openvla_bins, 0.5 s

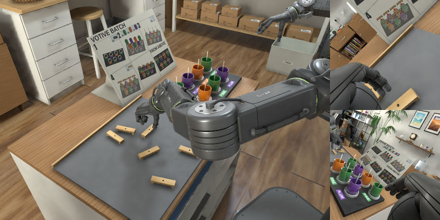R 477 -337 1198, -34 88 33, -94 -30 -18, 81, tips 13 -10 103, 18 89 104, 3 90 105, -11 90 102, -24 88 86. L -57 48 927, -1 79 62, 82 36 -45, 32, tips 13 -17 105, 20 -61 106, 5 -61 105, -8 -33 55, -18 -33 50. Base. Camera 662, 1 -79 -62

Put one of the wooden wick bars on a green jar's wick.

128 128 128 128 128 128 255 128 128 128 128 128 128 128 128 128 128 128 128 128 128 128 129 129 131 128 129 129 112 128 130 128 128 126 128 128 126 128 128 128 128 128 128 128 128 128 128
